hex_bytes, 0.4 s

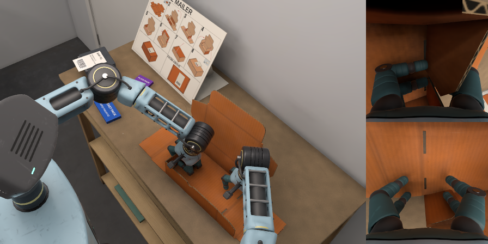R 172 992 536, -3 99 11, -69 -10 72, 69, tips 19 -43 129, 19 43 130, -19 42 129, -19 -43 130. L -9 1025 673, -24 94 25, -64 -35 68, 0, tips 19 8 108, 19 -5 105, -19 -5 105, -19 9 109. Base. Camera 1018, 0 77 64, 100 0 0

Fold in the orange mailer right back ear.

94B75248980388A80C60B800800800800800800800800800800800800800800800800800800FFF800800800800800800800800800800800800800800800
